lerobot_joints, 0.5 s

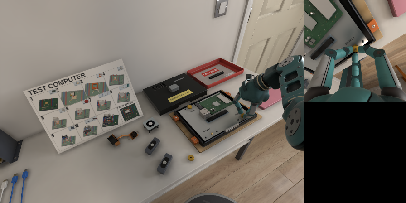R joints 6 2 88 39 -79 102, 409 35 55, 0 0 -100, -37 -93 0, 14, tips 0 -15 152, 14 8 152, -12 7 153. Torso joints 829. Base. Camera -113 183 559, 65 36 -67, 37 -92 -13
{"j1.pos": 5.7, "j2.pos": 1.5, "j3.pos": 87.8, "j4.pos": 38.7, "j5.pos": -79.3, "j6.pos": 102.1, "grip.pos": 9, "thumb_x.pos": 0.0, "thumb_y.pos": -15.2, "thumb_z.pos": 152.3, "index_x.pos": 14.3, "index_y.pos": 8.2, "index_z.pos": 152.3, "middle_x.pos": -12.4, "middle_y.pos": 7.1, "middle_z.pos": 152.6, "t1.pos": 829.2, "forward.pos": 0.0, "left.pos": 0.0, "turn_left.pos": 0.0}

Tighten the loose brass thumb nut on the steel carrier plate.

{"j1.pos": 3.6, "j2.pos": 13.4, "j3.pos": 72.5, "j4.pos": 32.4, "j5.pos": -110.1, "j6.pos": 56.1, "grip.pos": 0, "thumb_x.pos": 0.0, "thumb_y.pos": -5.2, "thumb_z.pos": 149.3, "index_x.pos": 3.2, "index_y.pos": 1.6, "index_z.pos": 147.5, "middle_x.pos": -2.9, "middle_y.pos": 1.2, "middle_z.pos": 148.2, "t1.pos": 829.2, "forward.pos": -0.2, "left.pos": 0.0, "turn_left.pos": 0.0}
